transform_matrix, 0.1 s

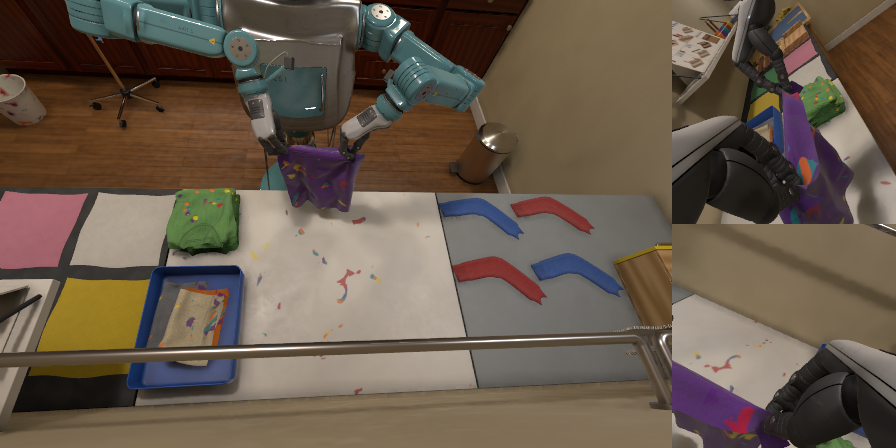R 451 -19 312, -2 35 -94, 100 -8 -5, 0, tips 16 38 125, 21 51 125, 5 47 125. L 453 158 310, 1 0 -100, -35 94 0, 0, tips 15 -46 122, 22 -53 125, 4 -52 124. Base. Camera 957 47 905, -45 9 -89, 3 100 9
right matrix: 0.094 0.995 -0.019 0.451 0.934 -0.082 0.348 -0.019 0.344 -0.051 -0.937 0.312; gripper: 0.000; thumb: 0.016 0.038 0.125; index: 0.021 0.051 0.125; middle: 0.005 0.047 0.125
left matrix: -0.937 -0.348 0.007 0.453 -0.348 0.937 -0.003 0.158 -0.005 -0.005 -1.000 0.310; gripper: 0.000; thumb: 0.015 -0.046 0.122; index: 0.022 -0.053 0.125; middle: 0.004 -0.052 0.124
base: 0.000 0.000 0.000

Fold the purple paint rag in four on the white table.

right matrix: 0.093 0.995 -0.022 0.441 0.935 -0.080 0.345 -0.019 0.342 -0.053 -0.938 0.302; thumb: 0.019 0.075 0.106; index: 0.019 0.028 0.113; middle: 0.005 0.036 0.118
left matrix: -0.936 -0.352 0.005 0.444 -0.352 0.936 -0.001 0.159 -0.004 -0.003 -1.000 0.298; thumb: 0.019 -0.070 0.108; index: 0.019 -0.033 0.115; middle: 0.005 -0.043 0.119
